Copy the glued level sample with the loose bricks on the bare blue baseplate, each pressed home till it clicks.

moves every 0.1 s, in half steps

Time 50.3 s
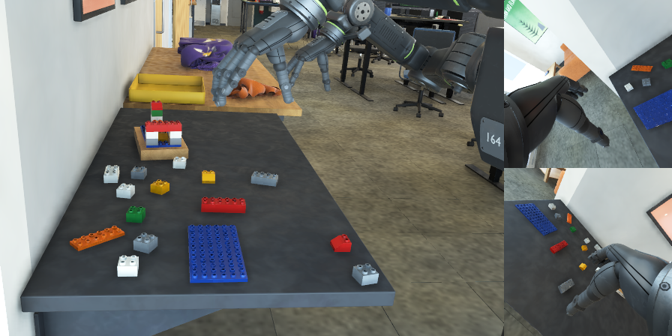C521 R536552532500600500404500471081t513490603i518589604m503589605r489590602l476588586e618542566 L503535415500600500596500529080t513510603i518411604m503410605r489410602l476412586e575496364

R504498498 L504498498
hold
R500500496498500501500
R497504488496498502500e493508499
R491510480494496501500e484516499
R487516471491492500500e477522498
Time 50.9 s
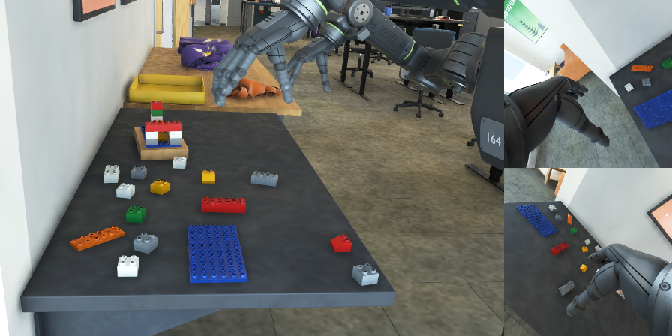C521 R535553530500600498405499470081t513490603i518589604m503589605r489590602l476588586e617543566 L503535415500600500596500529080t513510603i518411604m503410605r489410602l476412586e575496364

R481520460488490499500e468524497
R479522450485488500500e464530494
R474524439483486501500e456534492
R472524429483484501500e452534491
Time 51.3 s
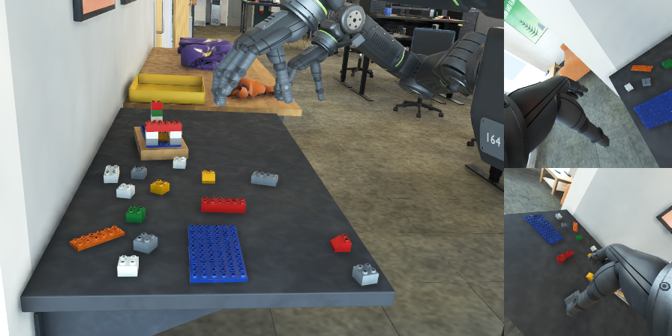C521 R531557523501600490407497464081t513490603i518589604m503589605r489590602l476588586e612548565 L503535415500600500596500529080t513510603i518411604m503410605r489410602l476412586e575496364

R469522419483482501500e441534488
R469520409484480503500e436532486
R470518402484478503500e430530482
R473516395486474502500e425522482
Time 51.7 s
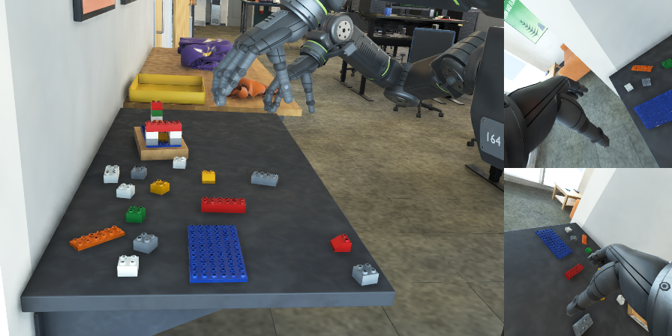C521 R525561508502598482411493455081t513490603i518589604m503590605r489590602l476588586e601553563 L503535415500600500596500529080t513510603i518411604m503410605r489410602l476412586e575496364

R476512392488474503500e422514479
R481508392493474503500e422506479
R483506393495474504500e421498477
R489506399498474505500e425492477
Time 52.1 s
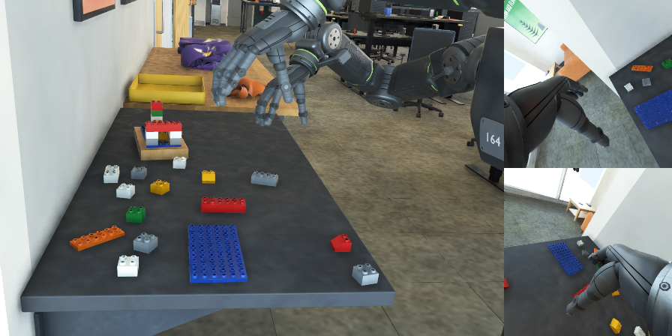C521 R521563490504597478419490442081t513490603i518589604m503590605r489590602l476588586e588554560 L503535415500600500596500529080t513510603i518411604m503410605r489410602l476412586e575496364

R490508408501476506500e431482479
R493508419504478505500e437474483
R497510431507482506500e441464481
R498510444509484505500e449460486
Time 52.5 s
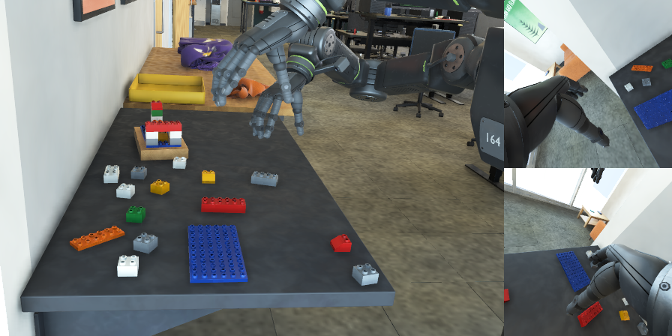C521 R519565476505598481428490431081t513490603i518589604m503590605r489590602l476588586e577549557 L503535415500600500596500529080t513510603i518411604m503410605r489410602l476412586e575496364

R496514458511488506500e461456492
R495516471511492506500e468452493
R494516483513494505500e473452495
R495518494512498503500e481454498
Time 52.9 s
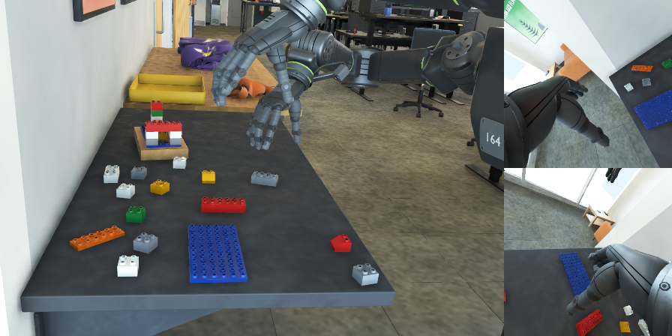C521 R518567471503599488432493427081t513490603i518589604m503590605r489590602l476588586e571542556 L503535415500600500596500529080t513510603i518411604m503410605r489410602l476412586e575496364

R493516503512500503500e490460502
R493516510511502504500e495460503
R494516516510502502500e500466504
R493516519508504503500e503470505
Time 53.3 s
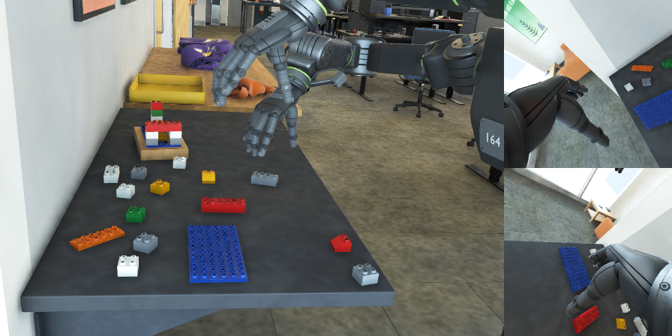C521 R517570472501600495432497426081t513490603i518589604m503590605r489590602l476588586e570535556 L503535415500600500596500529080t513510603i518411604m503410605r489410602l476412586e575496364

R494514520507504501500e505476506
R496512520505506502500e504480505
R498510519505506502500e507486506
R498508514e503488503
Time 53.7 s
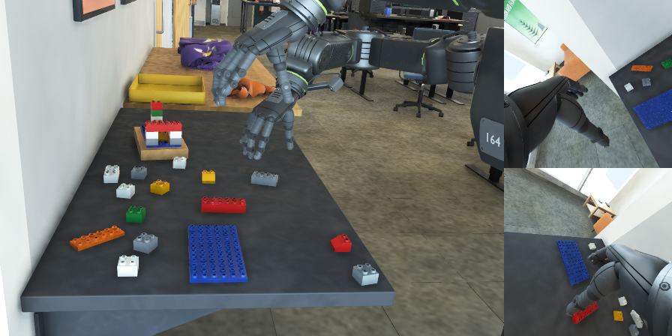C521 R515573476500600498430499429081t513490603i518589604m503590605r489590602l476588586e571531557 L503535415500600500596500529080t513510603i518411604m503410605r489410602l476412586e575496364

R499506512503502501500e501490502
R500504509502502499500
hold
hold
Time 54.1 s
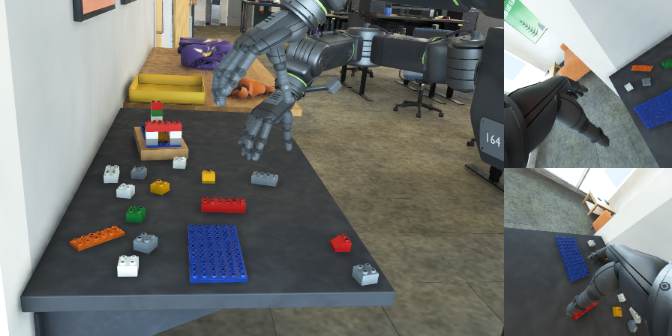C521 R515574478500600500429500429081t513490603i518589604m503590605r489590602l476588586e572530558 L503535415500600500596500529080t513510603i518411604m503410605r489410602l476412586e575496364

hold
hold
hold
hold
R505498497
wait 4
Rr500499500
Ri501500500r500485501l500495502
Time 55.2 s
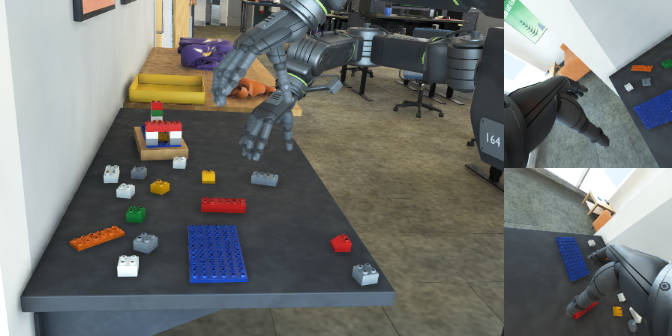C521 R515574478500600500429500430081t513490603i518589604m503590605r489590602l476588586e572530558 L503535415500600500596500529080t513510603i518411604m503410605r489410602l476412586e575496364

Ri502500500m501500500r500459492l503472506
Rm502500500r502447467l506450491
Rr502461457l506451467
Rr502483462l502471460
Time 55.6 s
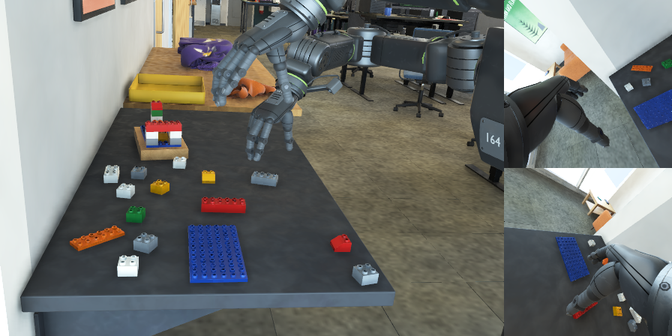C521 R515574478500600500429500430081t513490603i520589604m505590605r491536575l481539579e572530558 L503535415500600500596500529080t513510603i518411604m503410605r489410602l476412586e575496364

Rl501493473
Rr500500493l501501490
Rl501501497
Rr500500499 Lr500501500
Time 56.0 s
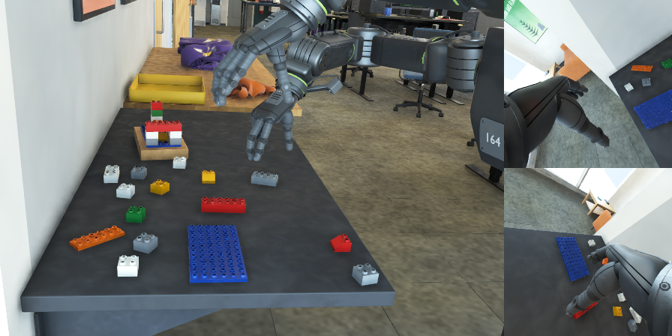C521 R515574478500600500429500430081t513489603i520589604m505589605r491534556l482532551e572530558 L503535415500600500596500529080t513510603i518411604m503410605r489410602l476412586e575496364

Li501500500r500515501l500505502
Rl500500499 Li502500500m501500500r500540492l502528506
Lm502500500r502554468l506550491
Lr502540454l506549467
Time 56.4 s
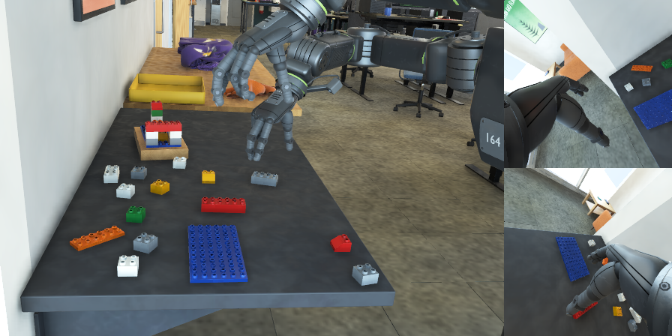C521 R515574478500600500429500430081t513489603i520589604m505589605r492534555l482533550e572530558 L503535415500600500596500529080t513510603i520411604m505410605r490459585l481451587e575496364

Lr502518465l502528461
Ll501506472
Ll500499490
L504500500500502500500t500498501i500505501m500502500r500500496l501500496
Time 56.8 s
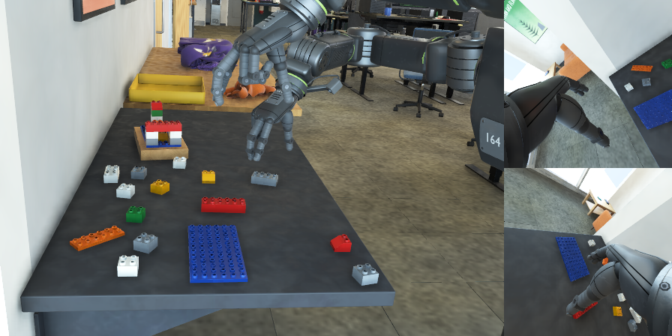C521 R515574478500600500429500430081t513489603i520589604m505589605r492534555l482533550e572530558 L503535415500600500596500529080t513511603i520411604m505410605r492467559l482467552e575496364

L519512509500512500500t500493501i500511501m500508500e507492492
L539530522500528500500t500489501i500514501m500512500
L569554539500548500500t500488501i500512500m500512500
L591574555500568500500t500489500i500504500m500511500
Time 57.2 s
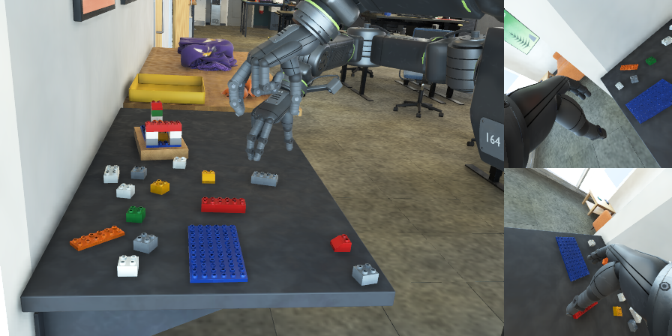C521 R515574478500600500429500429081t513489603i520589604m505589605r492534555l482533550e572530558 L510541420500600499599500512062t513499605i520426605m505423605r492467556l482468550e577496361

L609588564502580499500t500495500i500503500m500505500
L616594570502588499500t500496500m500504500
R501498497 L620596572502590499500t500493500i500506500m500503500r500499499e499554465
L620596574502590499500t500499500i500501500m500502500e495554476
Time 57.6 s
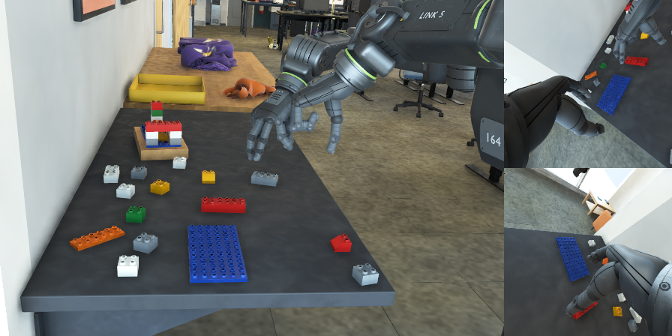C521 R515574478501600500429500430081t513489603i520589604m505589605r492534555l482533550e572530558 L528556431499600499593500463050t513492605i520430606m505428605r492466555l482468550e578504352

L620596574501590497500t500493500i500503500m500504500e489556490
L622598573501590497500t500502500i500498500m500499500e484560499
L621598572501592497500m500499500
L621598572502592499500
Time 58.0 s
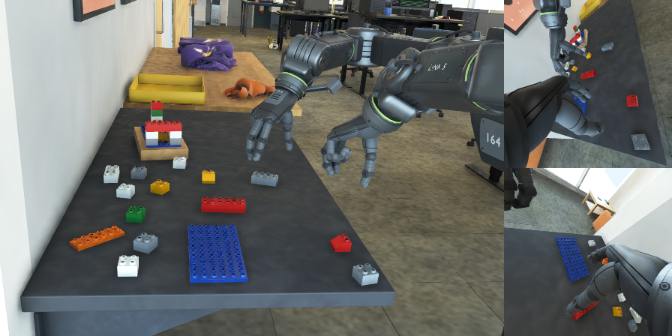C521 R515574478500600500429500430081t513489603i520589604m505589605r492534555l482533550e572530557 L548573444500600499562499422051t513492605i520429606m505429605r492466555l482468550e575513352

L620598572502592499500
L620598574502590499500e466560555
L620596574502590499500e464550570
L615594572502586499500
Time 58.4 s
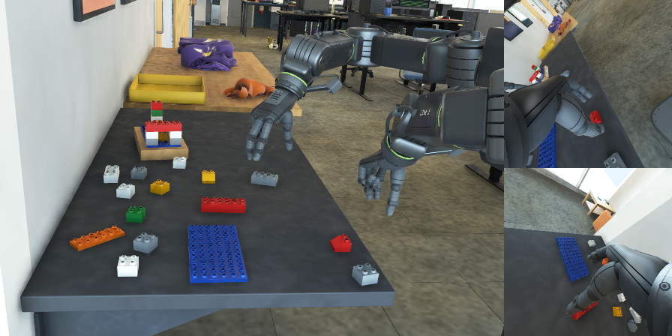C521 R515574478500600500429500430081t513489603i520589604m505589605r492534555l482533550e572530557 L567589456500600499515499401052t513493605i520428606m505428605r492466555l482468550e570523360

L599580562502574499500
L579564547502558499500
R504498498 L551538529502538499500
hold
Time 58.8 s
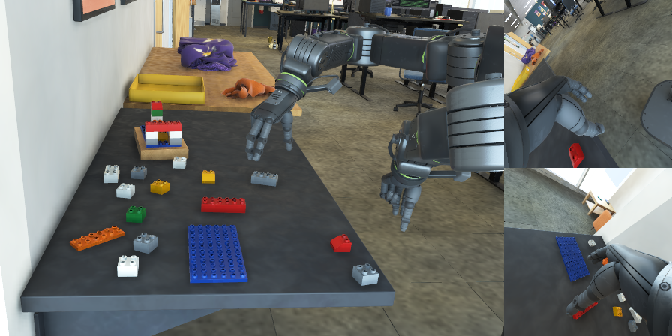C521 R515574478500600500429500429081t513489603i520589604m505589605r492534555l482533550e572529557 L579599464500600500483500401052t513493605i520428606m505428605r492466555l482468550e566529371

hold
hold
L504500498
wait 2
B501498500
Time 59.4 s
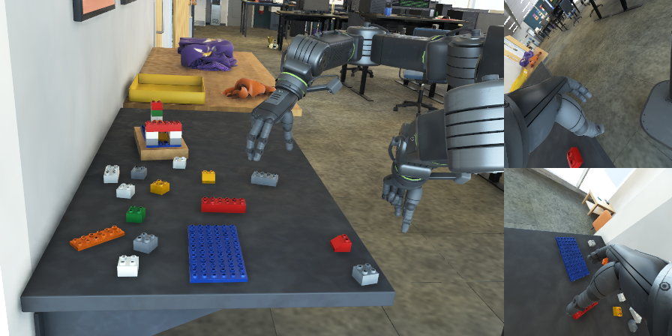C521 R515574478500600500429500430081t513489603i520589604m505589605r492534555l482533550e572529557 L580600464500600500482500402052t513493605i520428606m505428605r492466555l482468550e566530372

B503493500
B507485500
B511476500
B514467500
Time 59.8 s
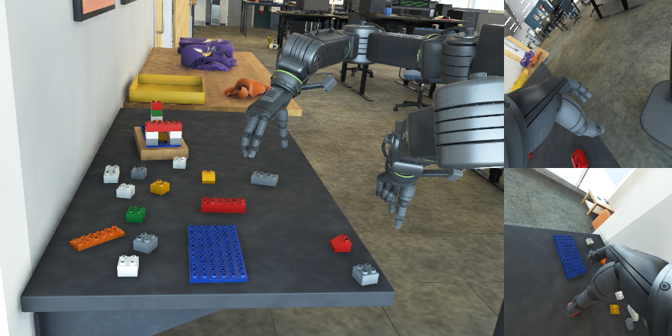C521 R512574482500600500429500430081t513489603i520589604m505589605r492534555l482533550e568529562 L577599468500600501482500402052t513493605i520428606m505428605r492466555l482468550e562530377

B517460500
B520453499
B523447499
B525443500
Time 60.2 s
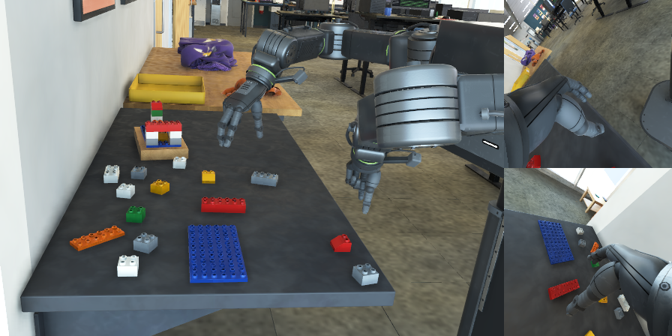C521 R498574498500600500429500430081t513489603i520589604m505589605r492534555l482533550e555529578 L563599484500600500482500402052t513493605i520428606m505428605r492466555l482468550e549530393

B527440500
B528437499
B528436499
B528437500
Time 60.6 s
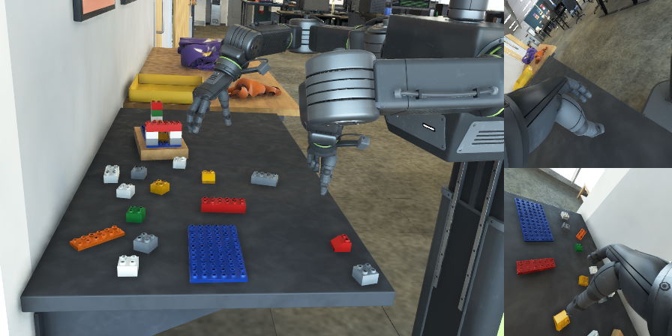C521 R480574519501600500429500430081t513489603i520589604m505589605r492534555l482533550e537529599 L545600505500600500481500402052t513493605i520428606m505428605r492466555l482468550e530530414

B527439500
B525442500
B523446500
B521452499
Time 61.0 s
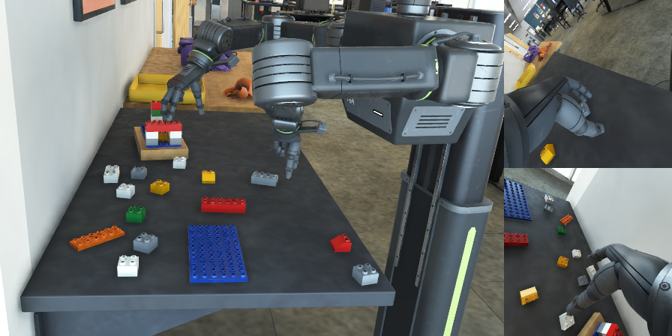C521 R463574540501600500429500430081t513489603i520589604m505589605r492534555l482533550e520529619 L528600526500600500481500402052t513493605i520428606m505428605r492466555l482468550e513530434

B519458499
B515466500
B512473500
B508482500
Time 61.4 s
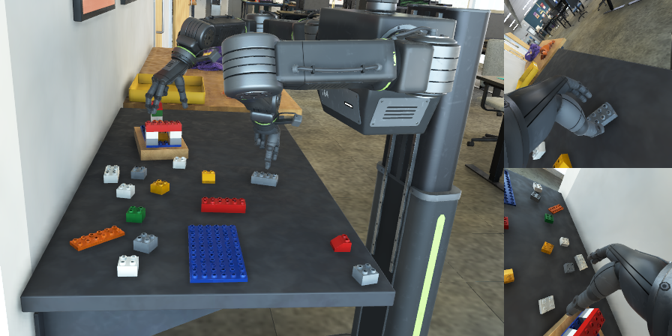C521 R452574552501600500429500430081t513489603i520589604m505589605r492534555l482533550e509529631 L517600538500600500481500402052t513493605i520428606m505428605r492466555l482468550e503530446

B504491500
hold
hold
hold
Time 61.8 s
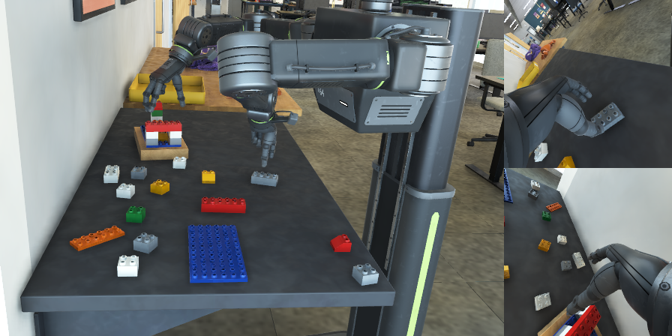C521 R451574554500600500429500430081t513489603i520589604m505589605r492534555l482533550e508529633 L516599540500600500481500402052t513493605i520428606m505428605r492466555l482468550e501530448

hold
hold
hold
hold
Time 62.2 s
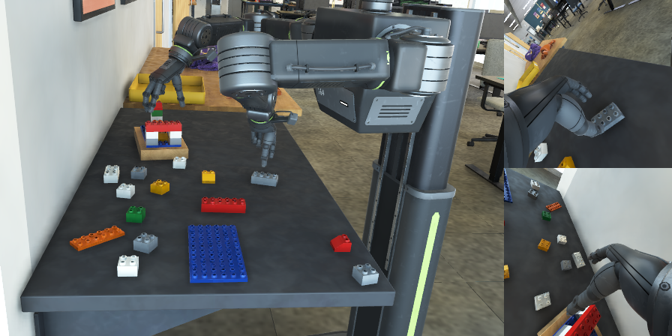C521 R451574554501600500429500430081t513489603i520589604m505589605r492534555l482533550e508529633 L516600540500600500481500402052t513493605i520428606m505428605r492466555l482468550e501530448

R503496497501500502500
hold
R502498499
hold
hold
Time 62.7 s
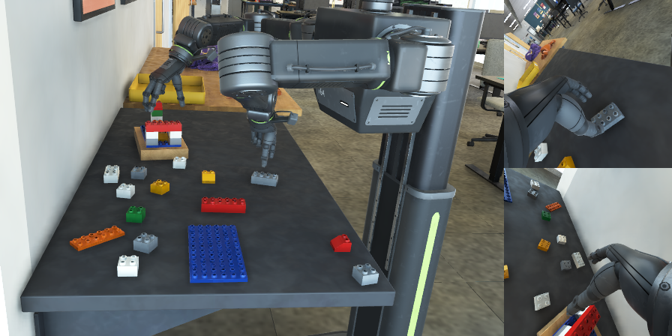C521 R451574554500600500429500430081t513489603i520589604m505589605r492534555l482533550e508529633 L516600540500600500481500402052t513493605i520428606m505428605r492466555l482468550e501530448

L503524497
L503548492500498500500
L503562492
L502558495
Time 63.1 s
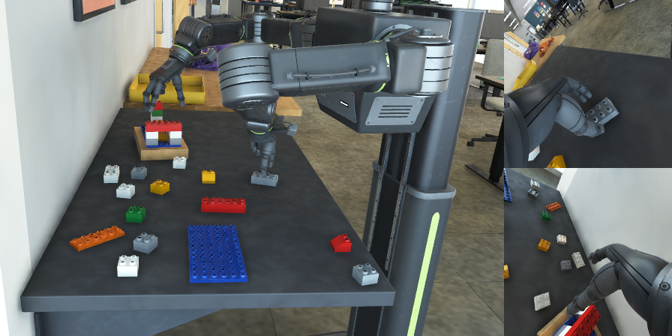C521 R451574554500600500429500430081t513489603i520589604m505589605r492534555l482533550e508529633 L516607539500600500482500402052t513493605i520428606m505428605r492466555l482468550e502534448

L502540499
L503522501t500498500i500502500m500503500
Lt500492500i500508500m500508500
L503502497t500489500i500511500m500512500
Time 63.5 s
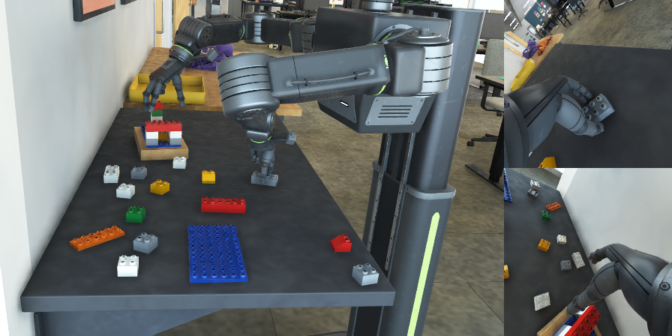C521 R451574554500600500429500430081t513489603i520589604m505589605r492534555l482533550e508529633 L516611539500600500482500402044t513489605i520433606m505433605r492466555l482468550e502538449

Lt500489500i500511500m500511500
Lt500496499i500502499m500503499
L502498499t501481495i499509498m500509497r500500499l500499499
Lt503466487i498517495m499516494r500500497l500500498
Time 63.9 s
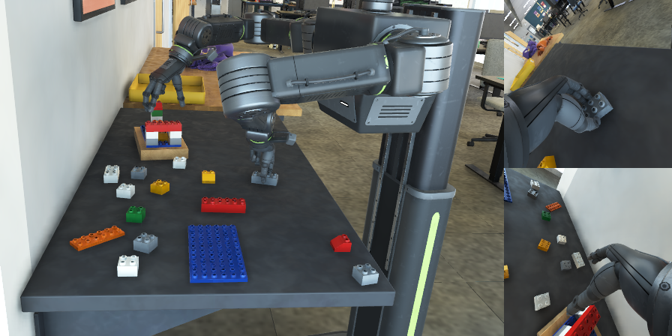C521 R451574554500600500429500430081t513489603i520589604m505589605r492534555l482533550e508529633 L516611539500600500482500402027t513480604i519440605m505440605r492466555l482467549e502538448

Lt505459479i498523492m499522490l501500498
Lt505461480l501500498
Lt504463482i498521493m500520491r500500498l501500498
Lt503467486i498519494m500518493r500500498
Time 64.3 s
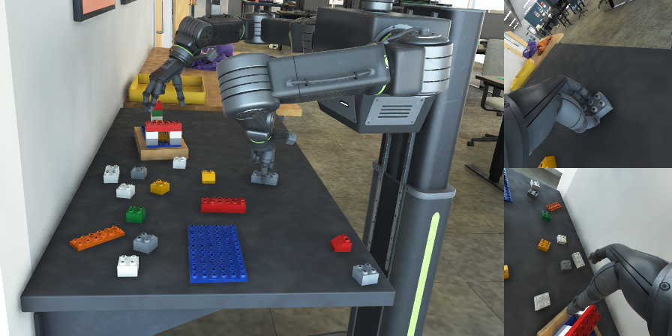C521 R451574554500600500429500430081t513489603i520589604m505589605r492534555l482533550e508529633 L516611539500600500482500402025t513479604i519441605m505441605r492466552l483467547e502538449

L505498497t502473490i499515496m500514495r500500498l500500498
Lt502480494i499511498m499511497r500500498l500500498
Lt501486496i499508498m499508498r500500498
Lt501490498i499506499m499506499r500500498l500499498
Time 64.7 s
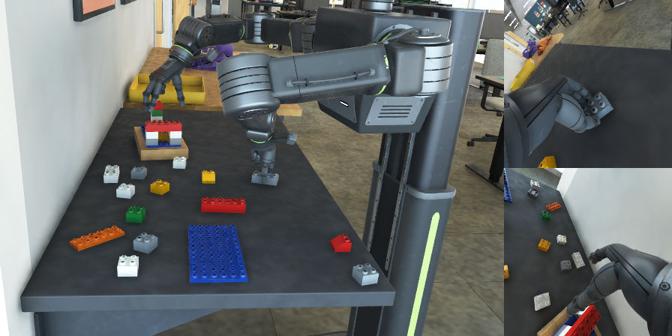C521 R451574554500600500429500430081t513489603i520589604m505589605r492534555l482533550e508529633 L516611539500600500482500402026t513480604i520441605m505441605r492466549l482467545e502538448

Lt501493499i500505499m500505499r500499498
Lt501494499i500503499m500504499
Lt501491498i500504499m500505498l500499500
R498506492500492500500t500505501i500492501m500494500 L503486497t501487497i499505499m500506498r499499499l500499500
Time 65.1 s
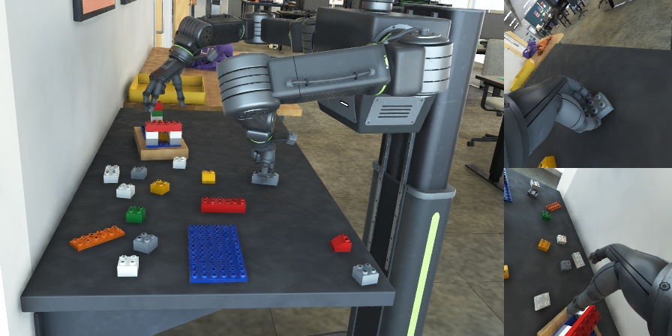C521 R451574554500600500429500430081t513489603i520589604m505589605r492534555l482533550e508529633 L516611539500600500482500402027t513482605i520441605m505441605r492465548l482466544e502538448

R490522478500480500500t500511501i500486501m500489500 L502464495500498500500t501483496i499507499m500508498
R477546460500458500500t500511501i500486501m500488500 L498446477500488500500t501480494i499509498m500509497l500499499
R462572443500438500500t500513500i500490500m500488500 L491438447500472500500t501480494i499510497r500499499
R454592429500422500500t500505500i500496500m500495500 L482450405500454500500t501481495i499509498
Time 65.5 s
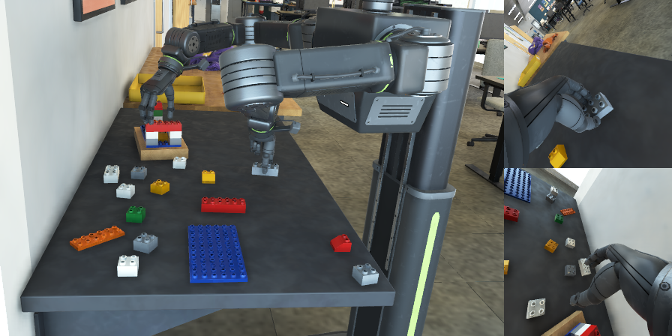C521 R446582548501600500449500414058t513503604i520573606m505575605r492534555l482533550e502532629 L515602534500600500491500400026t513480604i520441605m506441605r491464547l482465543e503534443

R448600421499414503500t500505500i500498500m500495500 L475468370500436500500t501483496
R452592425499418503500t500505500i500498500 L470486346500424500500
R462576436499432503500t500513500i500494500m500494500r500500498l500501498 L468496336500416500500t501484496i499508498m499508497
R475552456499454503500t500503500i500499500m500498500r500500499l501500500 L469500334500414500500t501485496i499507498e635518354
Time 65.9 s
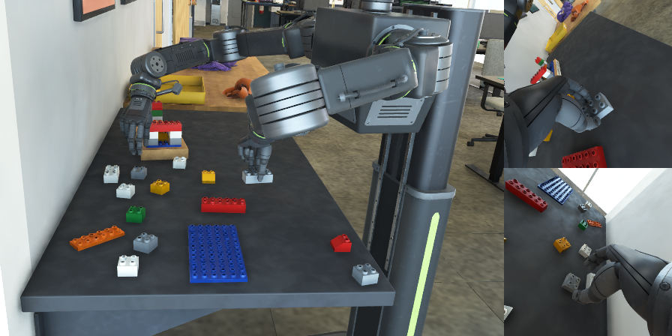C521 R438597536501600500491500400046t513511605i520569606m505571605r492534555l482533549e488541615 L509600509500600501534501406027t513481604i520442605m505442605r491464547l482465543e517536418

R489526476499474503500t500498500i500501500r500500501l500500501 L469500334498414501500t501486497i499506499m499507498
Rm500502500r500500501l500500501 L469500334498416501500t501487497m500506498
L468500332497416499500t501486497
Rm500501500 L468502332497414499500i500507498
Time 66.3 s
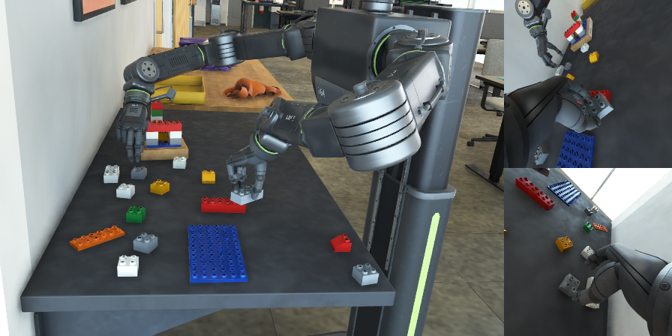C521 R437599534500600500498500400052t513507605i520571606m505572605r492534555l482533550e485543611 L504599482500600501574501432027t513481604i519441605m505441605r491464547l482465543e542538398

L467502330497414499500t501487497
L466502331498414501500e618482465
L466502331498414501500
L468504336498416501500
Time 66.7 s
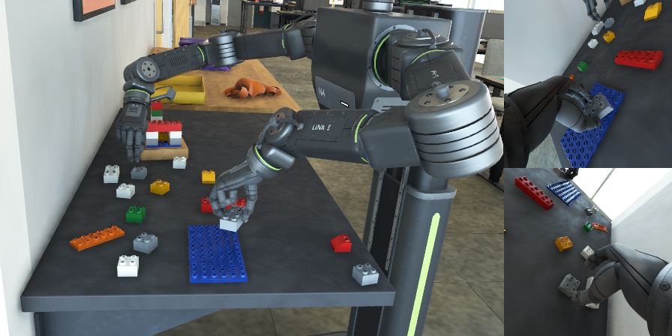C521 R437599534500600500498500400052t513507605i520571606m505572605r492534555l482533550e485543611 L498600454500600501597500476027t513481605i520442605m505441605r491464547l482465543e563535390

L469510343498420501500t501485497m500507498
L477522370498434501500t502485496
L484540408497454499500
L492542449497474499500
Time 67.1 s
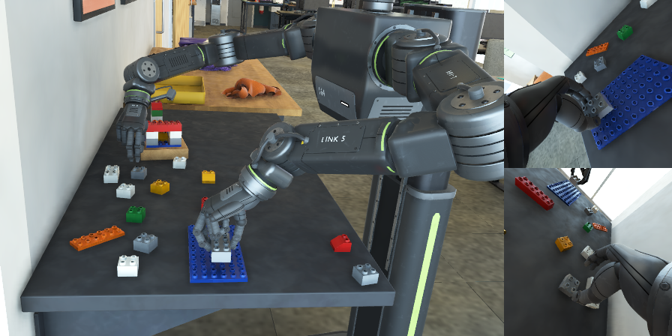C521 R437599534500600500498500400052t513507605i520571606m505572605r492534555l482533550e485543611 L494604434500600500599500511027t513481604i520441605m506441605r491464547l482465543e572535389

hold
Lt501484496i499508498m499508497
L502502499t501483496
Li499509498m499509497
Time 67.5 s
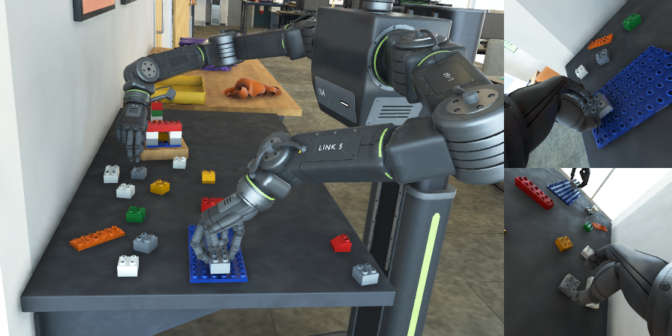C521 R437599534500600500498500400052t513507605i520571606m505572605r492534555l482533550e485543611 L493606432500600500599500514027t513481604i520441605m505442605r491464547l482465543e571536390

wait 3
R501500502 L501500502
Lt501484496i499508498m500507498
hold
L501498502
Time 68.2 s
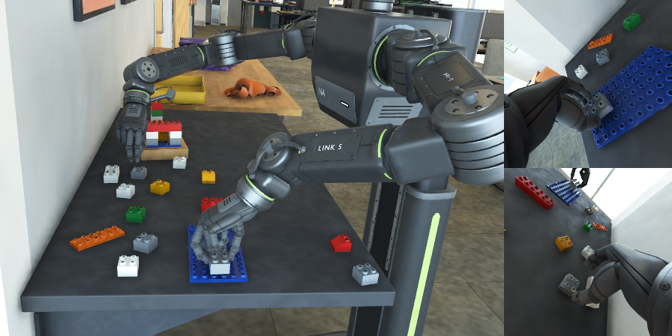C521 R437600534500600500498500400052t513507605i520571606m505572605r492534555l482533550e485543611 L493607432500600499599500514027t513481604i520442605m505442605r491464547l482465543e571536390

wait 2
L501502502501502502500
L502508504501504502500
L502510504
L502510504t500485496i499507498
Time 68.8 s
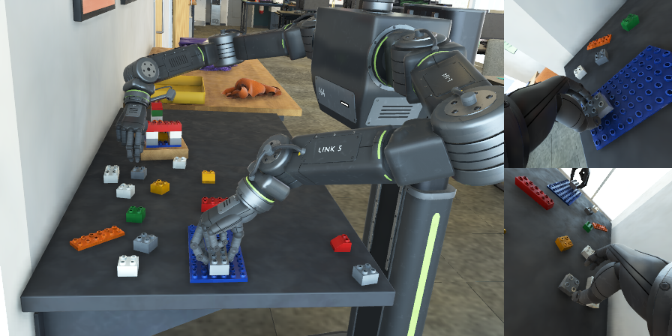C521 R437600534500600500498500400052t513507605i520571606m505572605r492534555l482533550e485543611 L493608432500600500599501512027t513481604i520442605m505442605r491464547l482465543e571536390

L502506499
L503504497
L499500498
L496500502t501483495i499508498m500508497
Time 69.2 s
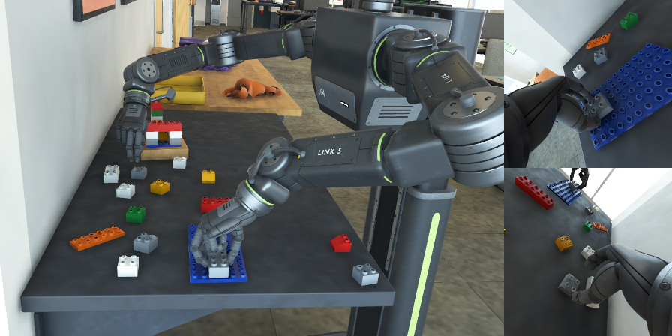C521 R437600534500600500498500400052t513507605i520571606m505572605r492534555l482533550e485543611 L493609432499600500599501512027t513481604i520441605m505442605r491464547l482465543e571537390

L499500507t501482495i499509498
L503500507t502481495m500509497
L509500505
L509502500t502480495i499510498
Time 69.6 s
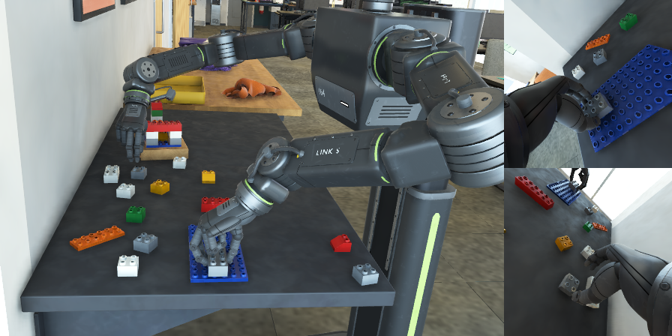C521 R437600534500600500498500400052t513507605i520571606m505572605r492534555l482533550e485543610 L493609433499600500599501512026t513481604i519441605m506442605r491464547l482465543e570537390

L505502497t502481495
L500504496t502477493i499512497m499512496
L498510496t504464484i498519493m499518492r500500501l500501501
L499518498t505458478i498522491m498521490
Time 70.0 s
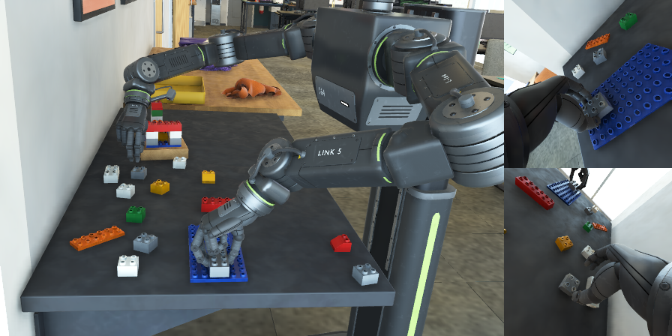C521 R437600534500600500498500400052t513507605i520571606m505572605r492534555l482533550e485543610 L493609433499600500599501512026t513480604i520442605m506442605r491464547l482465543e571537390

L500524500t505457477i497523491m498522490
L500528500
L501526497i498522492r500500499l500499499
L502522495t507456476
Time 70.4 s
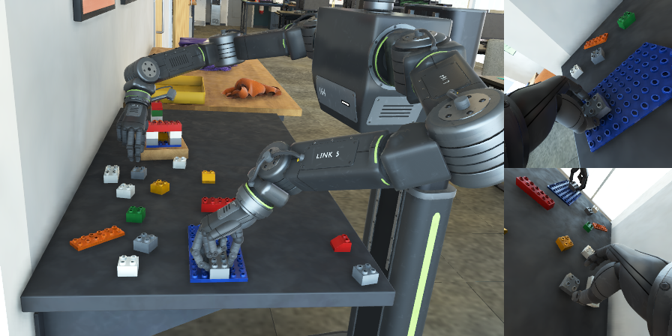C521 R437600535500600500498500400052t513507605i520571606m505572605r492534555l482533550e485543610 L493610433499600500599501512025t511481604i517443604m498444604r491464548l481465543e570538390

hold
Lt506457478i498520493m506519492
hold
Lt506458479
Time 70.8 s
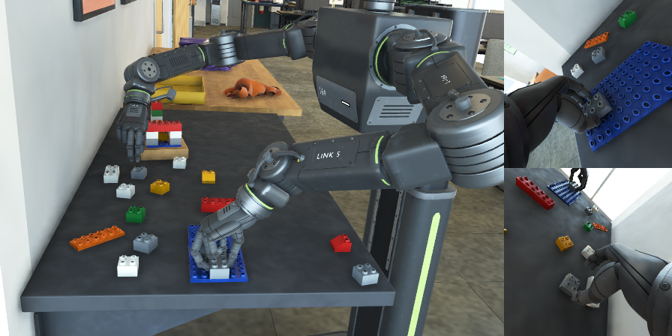C521 R437600534500600500498500400052t513507605i520571606m505572605r492534555l482533550e485543610 L493610433499600500599501512025t513481604i521443604m503443604r492464547l481464543e570538390

R502512499 L502514499t505459480m501519492
R502536499500502500500 L502506499t504460481i497519494
R502556499e498516492 L503502501t501478494i498510498m500510497
R502560499 L503502501t499500500i500501500m501500500e496494500
